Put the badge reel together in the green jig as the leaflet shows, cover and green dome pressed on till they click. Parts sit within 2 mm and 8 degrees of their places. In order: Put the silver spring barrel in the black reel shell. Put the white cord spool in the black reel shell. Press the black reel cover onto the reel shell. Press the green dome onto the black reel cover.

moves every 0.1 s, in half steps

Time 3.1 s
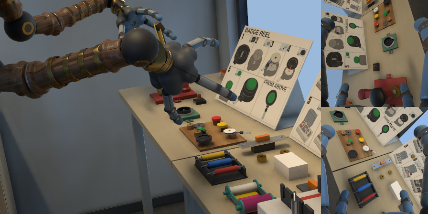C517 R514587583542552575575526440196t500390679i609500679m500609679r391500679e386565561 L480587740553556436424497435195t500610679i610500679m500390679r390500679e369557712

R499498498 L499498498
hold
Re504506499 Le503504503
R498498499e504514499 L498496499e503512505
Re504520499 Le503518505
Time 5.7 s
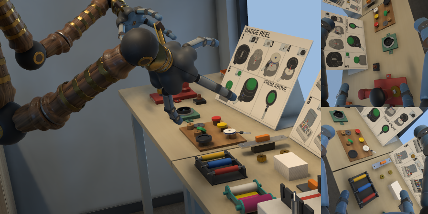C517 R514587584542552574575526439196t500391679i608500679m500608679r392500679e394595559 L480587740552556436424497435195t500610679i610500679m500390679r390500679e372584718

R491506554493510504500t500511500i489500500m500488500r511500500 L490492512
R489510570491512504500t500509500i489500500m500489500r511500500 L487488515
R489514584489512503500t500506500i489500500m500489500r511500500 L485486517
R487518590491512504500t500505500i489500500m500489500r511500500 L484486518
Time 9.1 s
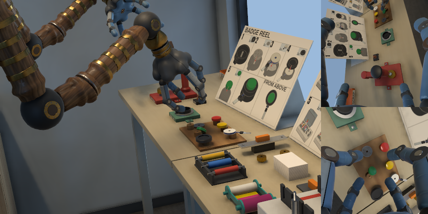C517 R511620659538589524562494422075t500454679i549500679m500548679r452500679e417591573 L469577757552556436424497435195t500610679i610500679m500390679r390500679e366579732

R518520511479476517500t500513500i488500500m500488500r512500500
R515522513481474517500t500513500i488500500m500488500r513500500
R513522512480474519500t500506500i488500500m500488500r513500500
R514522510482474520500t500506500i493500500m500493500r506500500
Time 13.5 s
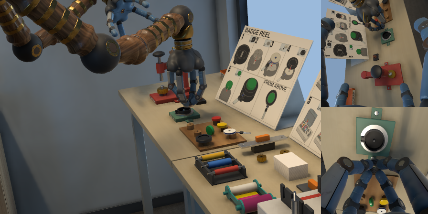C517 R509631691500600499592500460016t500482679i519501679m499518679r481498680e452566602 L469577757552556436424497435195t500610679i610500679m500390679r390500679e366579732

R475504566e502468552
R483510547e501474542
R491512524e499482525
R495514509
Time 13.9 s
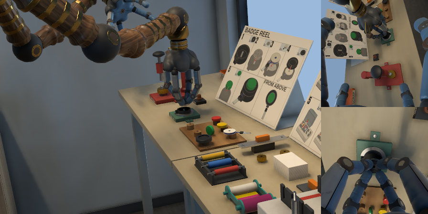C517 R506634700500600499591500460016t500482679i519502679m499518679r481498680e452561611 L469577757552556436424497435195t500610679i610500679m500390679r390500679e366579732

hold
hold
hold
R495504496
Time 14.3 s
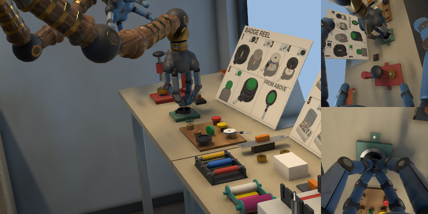C517 R506635701500600500592500460016t500482679i519502679m499518679r481498680e451561611 L469577756552556436424497435195t500610679i610500679m500390679r390500679e366579732

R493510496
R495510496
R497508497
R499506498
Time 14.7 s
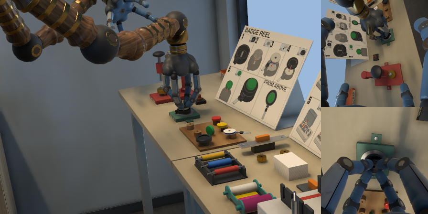C517 R505637701500600500592500460016t500482679i519502679m499518679r481498680e451561611 L469577757552556436424497435195t500610679i610500679m500390679r390500679e366579732

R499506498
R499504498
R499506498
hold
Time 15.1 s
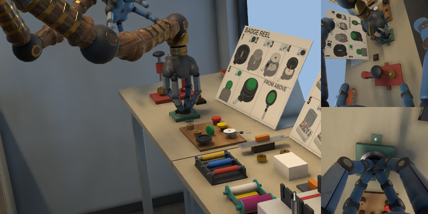C517 R505639701500600500592500460016t500482679i519502679m499518679r481498680e451561611 L469577757552556436424497435195t500610679i610500679m500390679r390500679e366579732

hold
hold
Rt500507496i488498494m501489494r512502493
Rt500502498i494498497m501495497r506502496
Rt500497499i501499499m501502499r499502498
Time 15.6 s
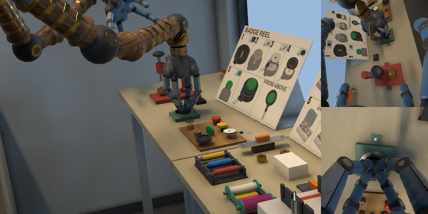C517 R505639701500600500592500460017t500482679i519501679m499518678r480499679e451561611 L469577757552556436424497435195t500610679i610500679m500390679r390500679e366579732

Rt500495500i504499499m501505500r497502499
Ri504499500m501506501r496501500
Rr497500501
Rm501502501
hold
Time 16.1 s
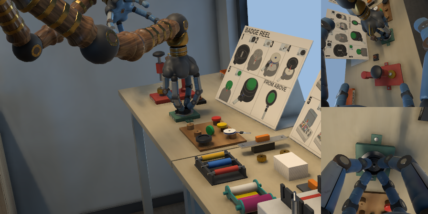C517 R505639701500600500592500460025t500478679i523500679m500522678r477500679e451561611 L469577756552556436424497435195t500610679i610500679m500390679r390500679e366579732

hold
R499492496t500495501i503500500m500505501r497500500
R499486496502498499500m500506501
R499476496508494494500t500497500m500503500
R498468493513488491500
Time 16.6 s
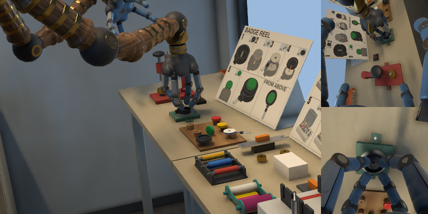C517 R505636700502600503592499462034t500473679i525500679m500527679r475500679e450564608 L469577757552556436424497435195t500610679i610500679m500390679r390500679e366579732

R502462486518482486500t500501499
R504462480523480484500t500501500
R507466475524478482500
R511474470521478479500
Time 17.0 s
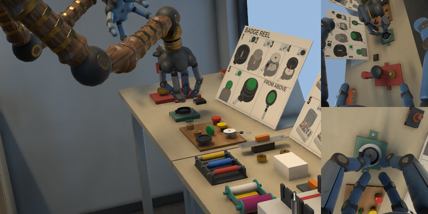C517 R507628697512597520597493475033t500474679i525500679m500526679r474500679e444574595 L469577756552556436424497435195t500610679i610500679m500390679r390500679e366579732

R516486465519478476500
R518494459519478476500
R518498457518478474500
R518500459516478473500
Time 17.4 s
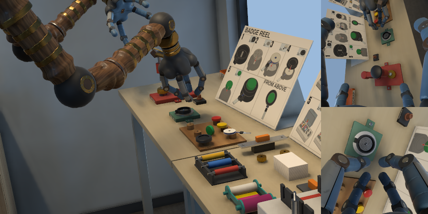C517 R510626691523591534597480488032t500474679i525500679m500526679r474500679e434584581 L469577757552556436424497435195t500610679i610500679m500390679r390500679e366579732

R518500459512478472500
R518500457510478472500
R518502459506480471500
R518502459504480470500
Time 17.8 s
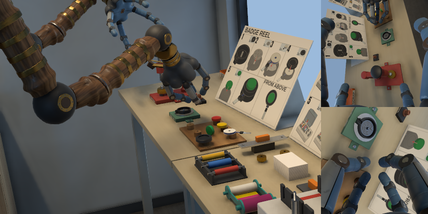C517 R516626682536580548590458504032t500474679i525500679m500526679r474500679e421590572 L469577756552556436424497435195t500610679i610500679m500390679r390500679e366579732

R518500459500478469500
R518500459496478470500
R519500462491478473500
R519500462487478473500
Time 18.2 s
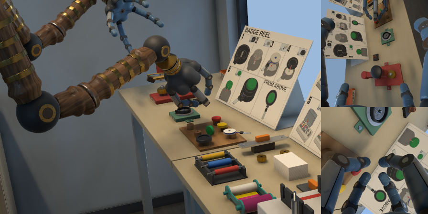C517 R520626673544573553577439521032t500474679i525500679m500526679r474500679e412593568 L469577756552556436424497435195t500610679i610500679m500390679r390500679e366579732

R519498462481478478500
R519498462478478481500
R519498462475478487500
R519498462474480490500
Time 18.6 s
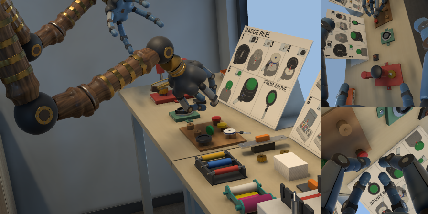C517 R525626665545575548562434544032t500474679i525500679m500526679r474500679e412593567 L469577757552556436424497435195t500610679i610500679m500390679r390500679e366579732

R521496462472480496500e548488491
R521498462469478500500
R522496460470478504500
R521496464471478506500
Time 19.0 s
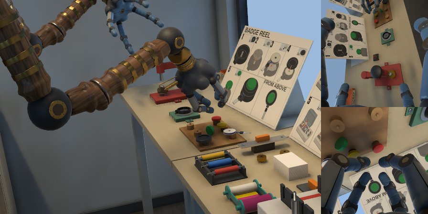C517 R529626657539584538551446566032t500474679i525500679m500526679r474500679e422590565 L469577756552556436424497435195t500610679i610500679m500390679r390500679e366579732

R521496464471478508500
R521494464472480511500
R521494462473480515500
R523496463473478515500
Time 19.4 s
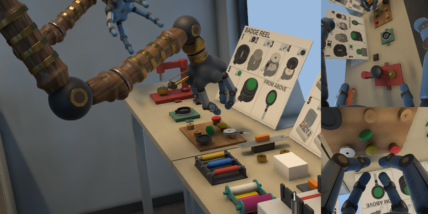C517 R534626648527593524542466584032t500474679i525500679m500526679r474500679e437584565 L469577756552556436424497435195t500610679i610500679m500390679r390500679e366579732

R523496463474478518500
R521496464476478520500
R519496468478478521500
R516500471479480521500
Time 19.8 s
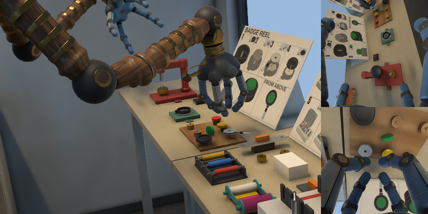C517 R538626641511599510530488595032t500474679i525500679m500526679r474500679e453575566 L469577756552556436424497435195t500610679i610500679m500390679r390500679e366579732

R512502480482482518500
R508502488488486513500
R502500492493492509500
hold
